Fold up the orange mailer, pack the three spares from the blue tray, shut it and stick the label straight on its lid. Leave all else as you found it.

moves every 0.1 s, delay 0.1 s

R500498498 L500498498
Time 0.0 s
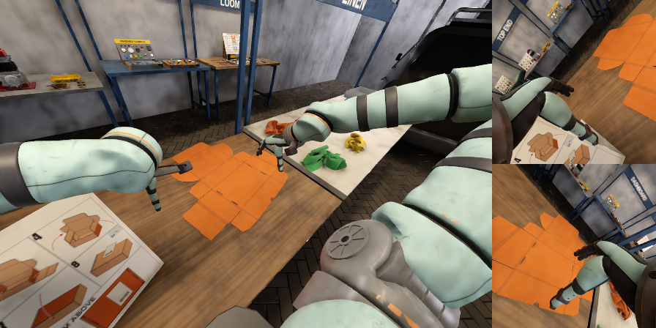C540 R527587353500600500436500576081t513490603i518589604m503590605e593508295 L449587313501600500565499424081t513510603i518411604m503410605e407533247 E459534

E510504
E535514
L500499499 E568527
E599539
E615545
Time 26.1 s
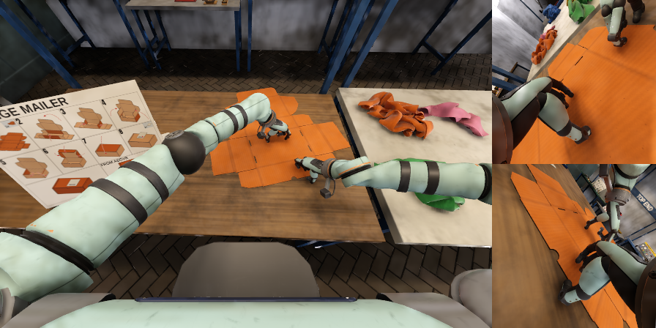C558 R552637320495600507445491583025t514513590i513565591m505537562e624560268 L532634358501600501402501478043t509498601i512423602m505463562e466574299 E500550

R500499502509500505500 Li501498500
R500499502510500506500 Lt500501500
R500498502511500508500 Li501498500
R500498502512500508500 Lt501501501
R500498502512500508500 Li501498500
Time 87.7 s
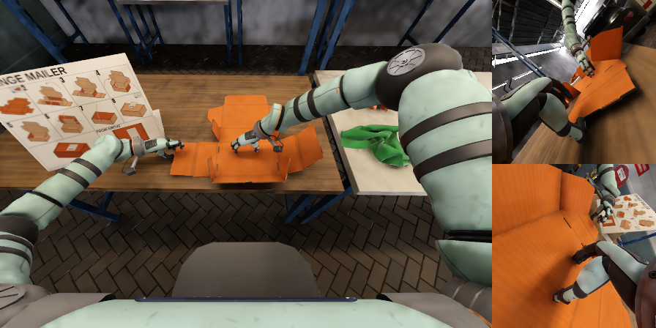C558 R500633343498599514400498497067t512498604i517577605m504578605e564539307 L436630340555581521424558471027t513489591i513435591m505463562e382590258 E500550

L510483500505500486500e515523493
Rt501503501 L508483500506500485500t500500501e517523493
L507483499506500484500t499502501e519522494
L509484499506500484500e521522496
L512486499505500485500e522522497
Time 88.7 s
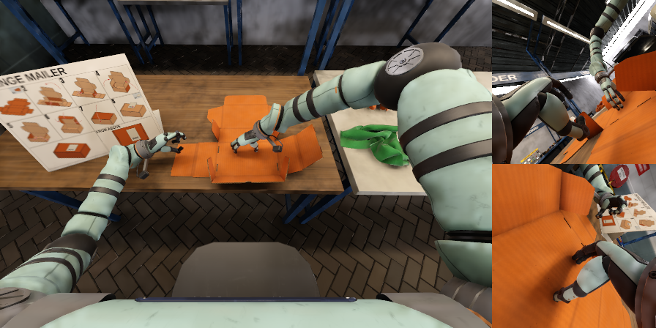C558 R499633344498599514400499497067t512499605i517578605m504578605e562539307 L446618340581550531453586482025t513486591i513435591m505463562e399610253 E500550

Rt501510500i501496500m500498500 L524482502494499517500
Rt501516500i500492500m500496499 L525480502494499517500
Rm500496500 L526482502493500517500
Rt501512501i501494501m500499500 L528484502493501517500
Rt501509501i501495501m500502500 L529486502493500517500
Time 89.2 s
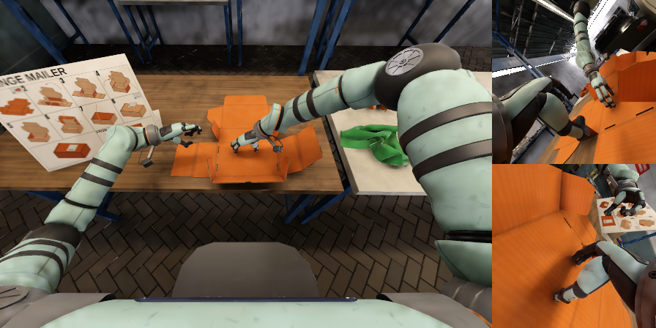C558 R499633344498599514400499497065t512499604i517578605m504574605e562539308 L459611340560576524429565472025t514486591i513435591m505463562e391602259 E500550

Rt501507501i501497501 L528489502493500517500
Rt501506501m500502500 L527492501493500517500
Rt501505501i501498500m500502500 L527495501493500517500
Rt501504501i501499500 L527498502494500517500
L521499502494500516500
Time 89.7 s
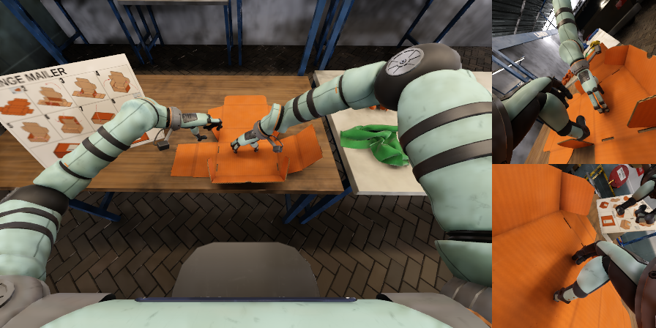C558 R499633343498599514400498497066t512499604i517578605m504577605e562539307 L473606341533594512413535466025t514486591i513435591m505463562e391586276 E500550

Rt501503500 L500490500496500510500
Ri501500500 L480479498499501504500
L473473493500504502500
L475472489499508502500
Rm500501500 L480473486498510503500
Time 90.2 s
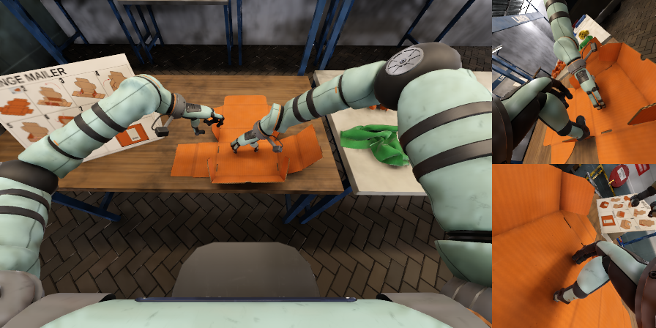C558 R499633343498599514400499497067t512499604i517578605m504578605e562539307 L470599339517598507408519466025t514486591i513435591m505463562e389574282 E500550

L485475486498510503500
L491482490499508502500
L496490495499505501500
Rt501502501 L499495498
hold
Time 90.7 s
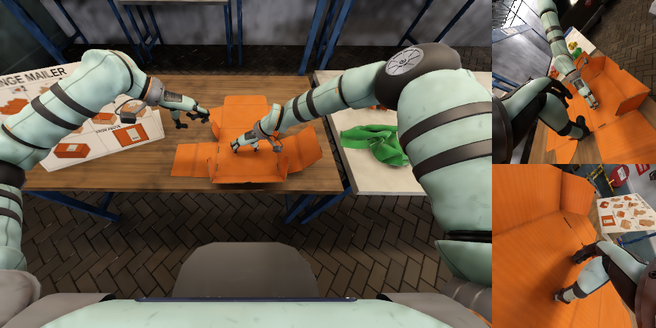C558 R499633343498599514400499497067t512499604i517578605m504578605e562539307 L463589333514599503403514480025t514486591i513435591m505463562e385566280 E500550

L500500500
hold
hold
hold
L487516502500497501500
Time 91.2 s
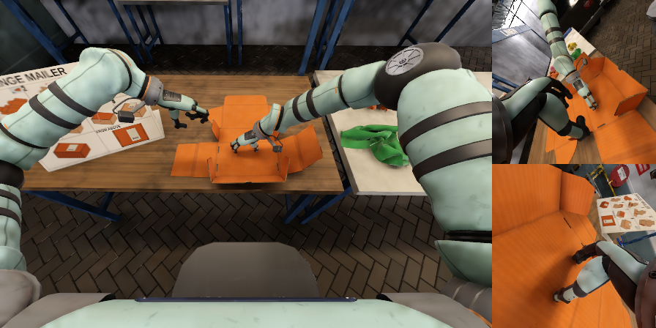C558 R499633343498599514400499498067t512498604i517578605m504578605e562539307 L463589333514599503403514480025t514486591i513435591m505463562e384566280 E500550

L473533504500494501500
L467539505500494501500
L467538505500494502500
L467539505499493503500
L468539505499493503500
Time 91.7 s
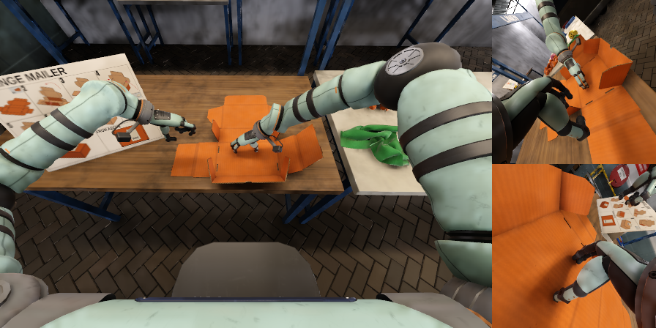C558 R499633343498599514400499497067t512498604i517577605m504578605e563539307 L447607335512599504405512471025t514486591i513435591m505463562e380572271 E500550

L469539505500494502500
L472540504500494502500
L481540503
L491537502500498501500
L497527501
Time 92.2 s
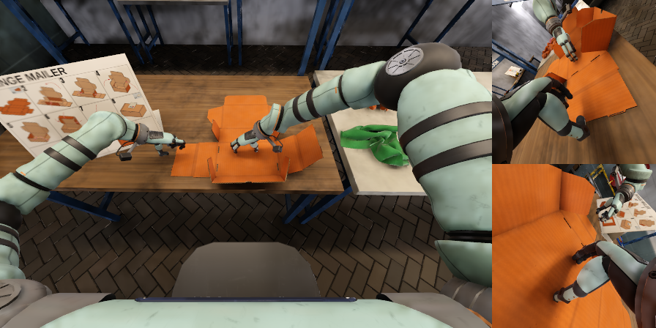C558 R499633343498599514400499498067t512498604i517577605m504578605e563539307 L433629337509600503408510462025t514486591i513435591m505463562e379581263 E500550

L500514500
L500505500
hold
hold
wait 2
L505503500
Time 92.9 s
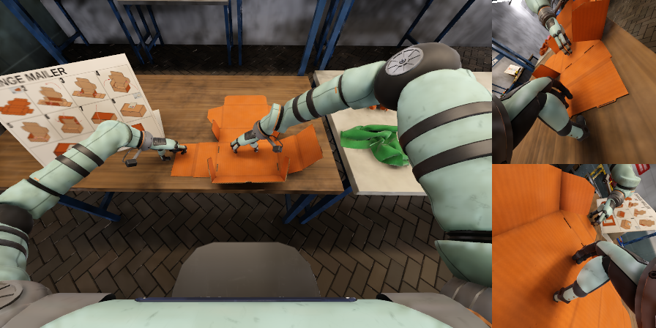C558 R499633343498599514400499498067t512498604i517577605m504578605e562539307 L432635337508600504408509461025t514486591i513435591m505463562e380585262 E500550

L508507500
L508506501
L506502501
L505501500
L505501500
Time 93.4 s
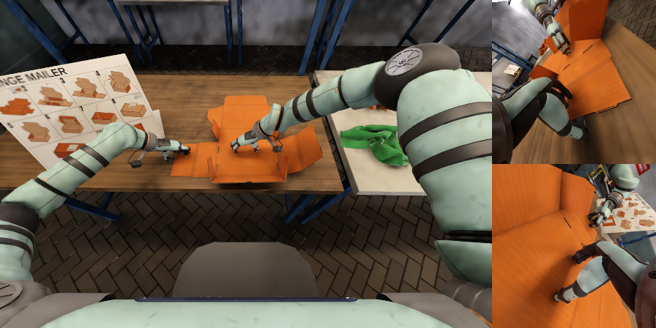C558 R499633344498599514400499498067t512498604i517578605m504578605e562539308 L435637338508600504408509461025t513486590i513435591m505463562e382586263 E500550

L504501500501500497500
L503500500502500494500
L503500500502500493500
L503500500503500493500
L503500500503500493500
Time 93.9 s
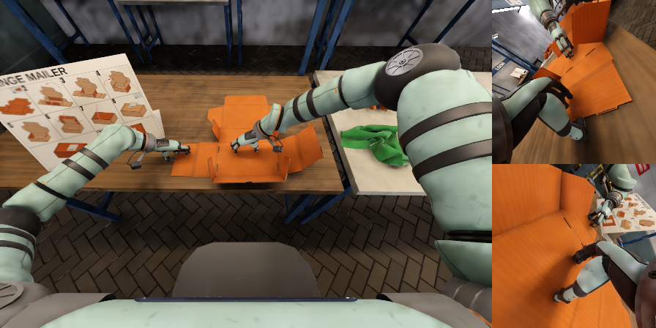C558 R499633344498599514400499497067t512498604i517577605m504578605e563539308 L436636338515599506409517461026t512488591i513435591m505463562e382588262 E500550

L503500500503499493500
L503500500502499493500
L503500500502500493500t502498499
L503500500503500493500t502497499
L503500500503500493500
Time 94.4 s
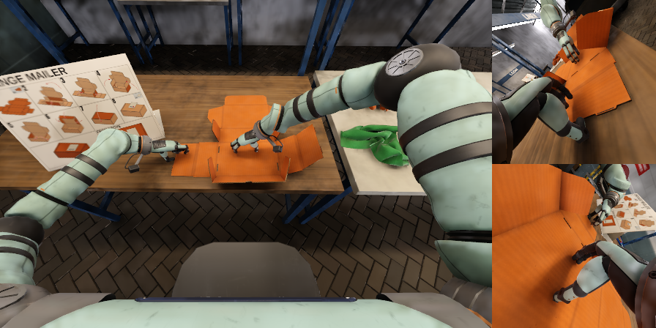C558 R499633344498599514400499497067t512498604i517577605m504578605e563539308 L436635338527596511412529462027t512488591i513435591m505463562e383591258 E500550

L503499500503500493500t503497499
L503499501503500493500
L503498500503500492500t503496499
L504498500503500492500
L504498500503499493500
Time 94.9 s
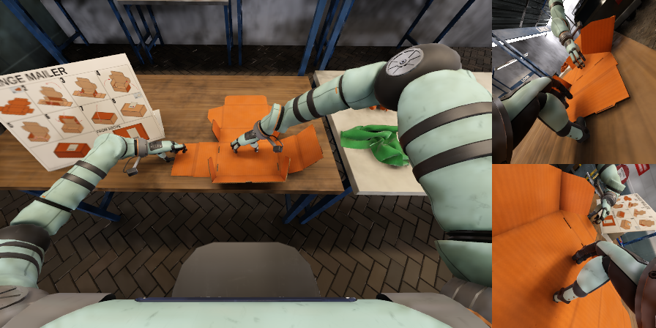C558 R499633344498599514400499497067t512498604i517577605m504578605e563539308 L436634338538591516416542464027t513488591i513435591m505463562e384595255 E500550

L504498500503499493500
L504497500503500493500
L504496500502500492500t503495498
L505495500503500492500
L505493500504500491500
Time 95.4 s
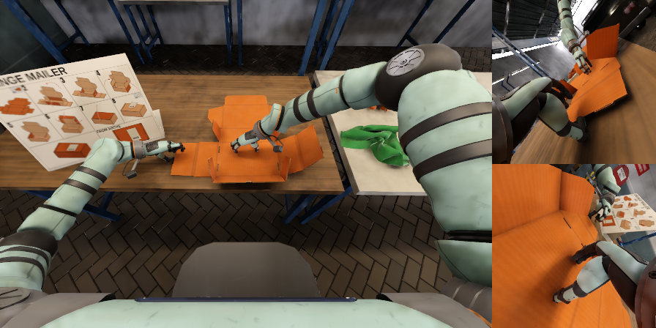C558 R500633344498599514400498497068t512497604i517576605m504578605e564539308 L436632338549585521422553467026t513487590i513435591m505463562e386598253 E500550

L506491500504500491500t503496499
L506491500503500491500
L506491500503499491500
L506491500503499492500
L506494500502500495500t502498500
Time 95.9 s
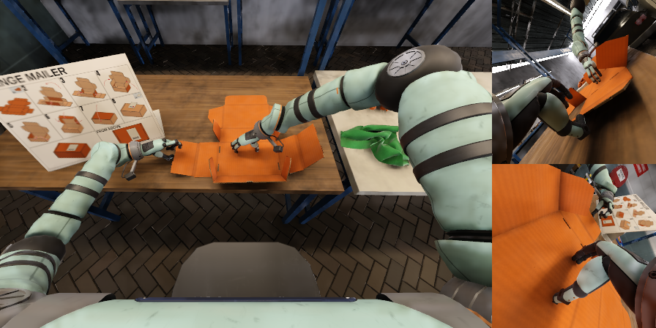C558 R500633344497599514400498497068t512496604i517575605m504578605e564539307 L436627338561575526431566470023t514485589i513435591m505463562e388602251 E500550

L506497500501500497500t501499500
Lt501500501
Lt501500501
hold
Lt501500501
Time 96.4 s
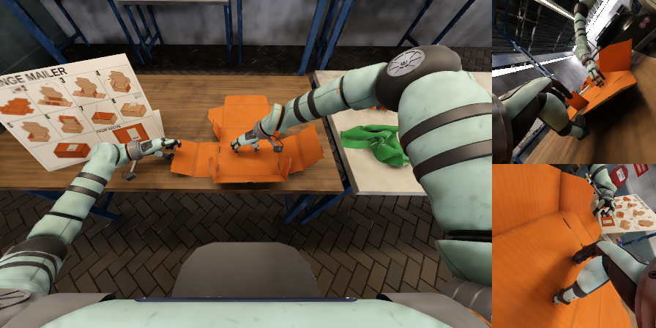C558 R499633344497599514400498497068t511496604i517575605m504578605e564539308 L437626337563573527433569471024t514485590i513435591m505463562e389603250 E500550

L505500501501500498500t501500501
L507493501503500494500t501501501
L510487500505499489500
L512485500506499486500e521519497
L514486500506500485500e528523498
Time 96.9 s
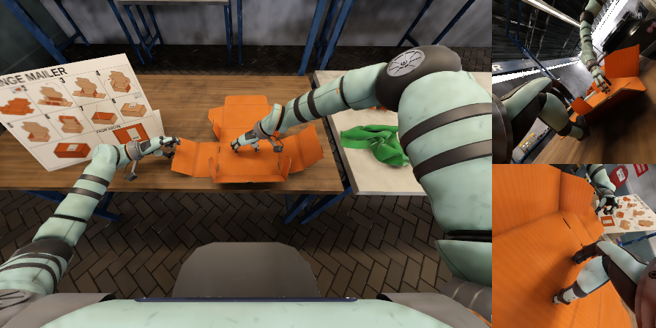C558 R499633344497599514400498497068t511496604i517575605m504578605e564540308 L438621337570564531441577475025t514486590i513435591m505463562e390605249 E500550

L516488500506500485500t500500501e530522500
L517491500505500487500t500501501e529520501
L517500501502500495500e523514501
L517508502498500504500t500504502e512507501
L520500502495500511500
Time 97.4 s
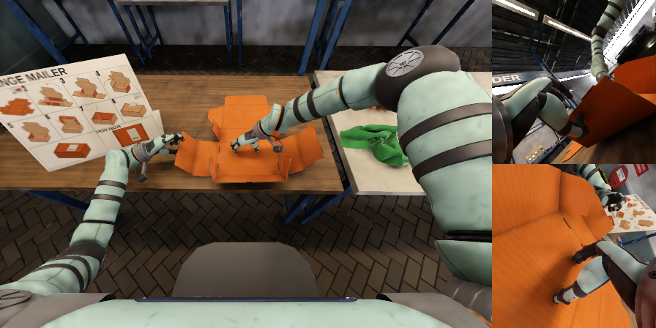C558 R499634344497599514400498497068t511496604i517575605m504578605e563540308 L446617337580549534455587480024t513486591i513435591m505463562e403615249 E500550

L523488502494500515500
L525481502493500516500
L526480502493499516500
L528482502493499516500t502498499m500501499
L529484502493500516500t502497498m500502499
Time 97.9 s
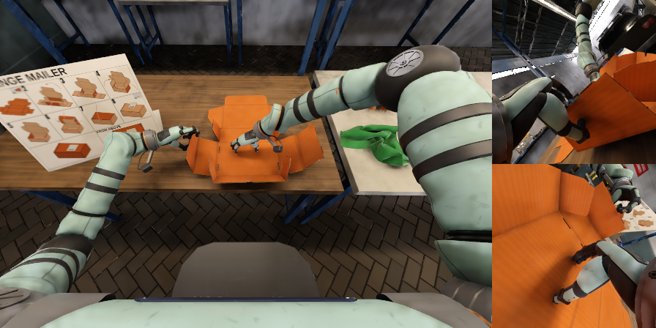C558 R499634344497599514400498497068t512496604i517575605m504578605e563539308 L457611338562574527432567471028t512489592i513435591m505462563e397609253 E500550

L529487502493501516500
L529489501493500516500t502498499
L528492501493500517500t502498499m500500501
L527495501492500517500
L526498502492499516500t502499500m500499501
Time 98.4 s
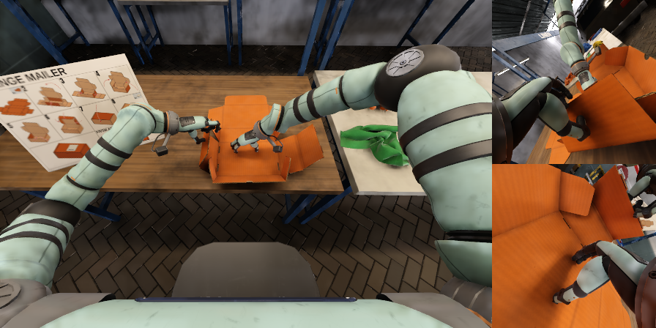C558 R499634344498599514400498497068t512496604i517575605m504578605e563539307 L472607338535593515415538464024t514486590i513435591m505464562e392595269 E500550

L522499502493499515500
L500490500496500510500t501500500
L478478498499502504500
L471472495500506501500t499501500
L475471491499510502500
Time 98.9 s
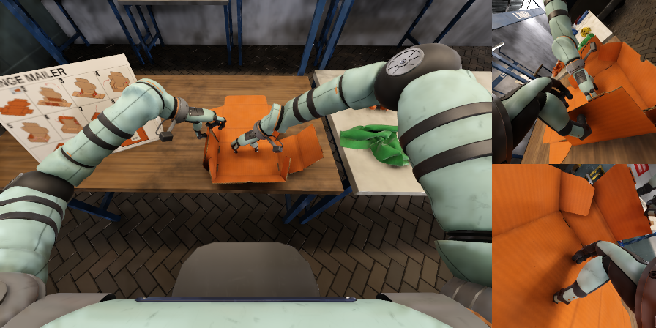C558 R499633343498599514400498497068t512497604i517576605m504578605e562539307 L473602338517598508409519462025t516486590i513435591m505463563e393583280 E500550

L481472490498512502500
L486476491498512502500t498500500
L491483494499509502500
L495491497
L498496499500502500500
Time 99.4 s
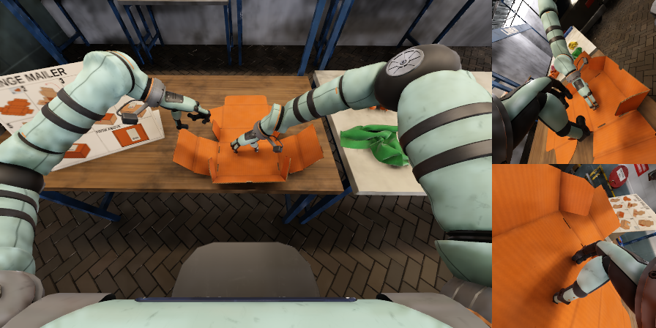C558 R499633343498599514400498497068t511496604i517576605m504578605e563539307 L463589333514599503403514480025t514487590i513435591m505463563e387572280 E500550

L500498500
hold
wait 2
Lt501501503i500497504m500500503
Lt501506510i500490511m499496518
Lt500515513i502482512m498477536
